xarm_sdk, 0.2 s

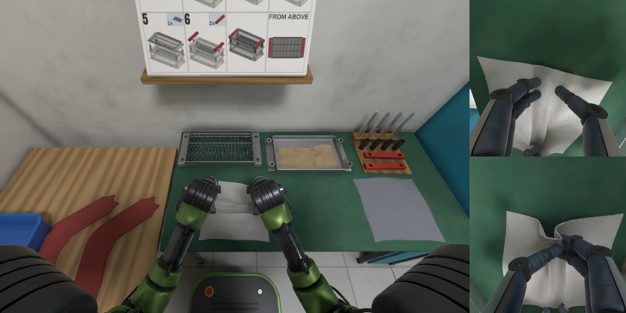R 406 -86 830, -1 0 -100, -100 0 1, 0, tips 0 13 137, 12 22 145, -12 17 144. L 406 87 836, -1 0 -100, 100 -2 -1, 21, tips 0 20 147, 12 -18 148, -12 -17 149. Base. Head 0 55. Camera 104 0 1573, 57 0 -82, 0 -100 0
right.set_servo_cartesian([405.8, -86.0, 830.4, 179.4, -0.1, -90.0])
right.set_gripper_position(0)
right.move_thumb(0.0, 13.2, 137.2)
right.move_index(11.5, 21.9, 145.3)
right.move_middle(-11.5, 17.3, 143.8)
left.set_servo_cartesian([405.6, 86.8, 836.3, -179.2, -0.1, 88.6])
left.set_gripper_position(139)
left.move_thumb(0.0, 20.0, 146.8)
left.move_index(11.5, -18.5, 148.1)
left.move_middle(-11.5, -17.2, 148.6)
base.move(0.0, 0.0, 0.0)
head.move(-0.1, 54.9)

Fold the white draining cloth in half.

right.set_servo_cartesian([407.8, -86.0, 834.8, 179.4, -0.1, -90.0])
right.move_thumb(0.0, 19.6, 133.2)
right.move_index(11.5, 9.3, 141.2)
right.move_middle(-11.5, 11.2, 141.4)
left.set_servo_cartesian([405.6, 82.8, 836.7, -179.2, -0.1, 86.1])
left.set_gripper_position(483)
left.move_thumb(0.0, 47.0, 145.8)
left.move_index(11.5, -44.4, 147.1)
left.move_middle(-11.5, -41.5, 147.2)
base.move(0.0, 0.1, 0.0)
